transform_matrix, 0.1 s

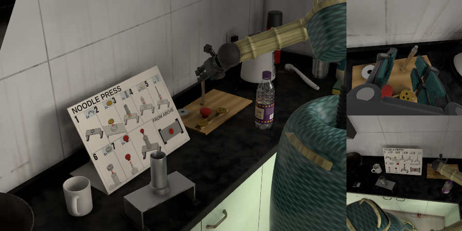R 842 -237 977, 76 -16 -63, -21 -98 0, 42. Base. Camera -529 912 1770, 71 -51 -48, -60 -80 -3
matrix: 0.614 -0.211 0.760 0.842 -0.134 -0.977 -0.163 -0.237 0.778 -0.002 -0.629 0.977; gripper: 0.042
base: 0.000 0.000 0.000

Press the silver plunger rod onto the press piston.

matrix: 0.609 -0.251 0.753 0.856 -0.159 -0.968 -0.194 -0.256 0.777 -0.002 -0.629 0.975
